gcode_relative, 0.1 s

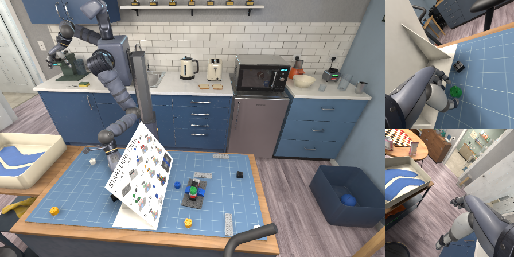R 373 11 447, 0 0 -100, 100 0 0, 96, tips 15 -12 123, 21 106 124, 4 106 125, -13 107 122, -28 104 102. L 12 635 49, 0 0 -100, 44 -90 0, 27, tips 15 -17 125, 15 -76 125, 7 -43 74, -10 -41 66, -21 -39 60. Base. Camera -265 1346 819, -12 -81 -57, -99 16 -1

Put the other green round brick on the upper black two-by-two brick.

T2 G91 G1 X0.0 Y0.0 Z-4.8 A0.0 B0.0 C0.0 S21.7
T2 M100 (middle) -1.0 0.4 0.5
T2 M100 (little) -0.2 -1.1 -0.1
